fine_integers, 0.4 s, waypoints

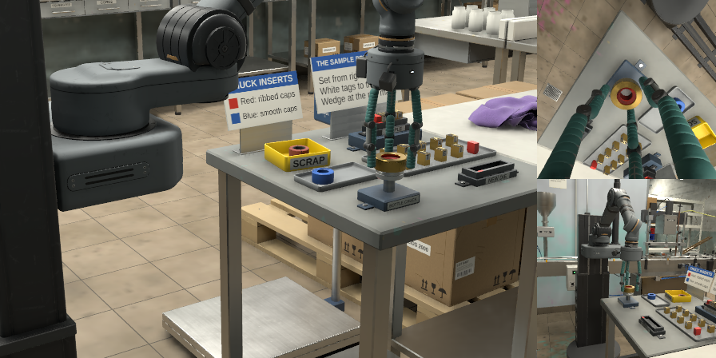R 626 13 87, -1 -1 -100, -99 13 1, 66. Base. Camera -375 -1072 537, 53 79 -32, 83 -56 0
62552,1331,8726,20625,-23563,8,6629,0,0,0

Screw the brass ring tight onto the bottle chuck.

62530,1356,8751,29071,-11718,-78,2635,0,-6,-1
